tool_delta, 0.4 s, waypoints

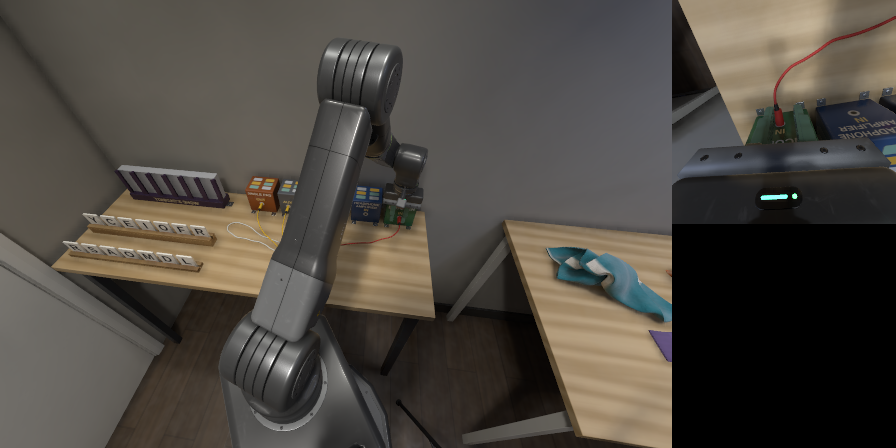R 199 651 600, 0 100 0, -97 0 23, 25. Camera 721, 0 75 66, 100 0 0

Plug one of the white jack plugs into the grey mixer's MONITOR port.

R556561491500500561500
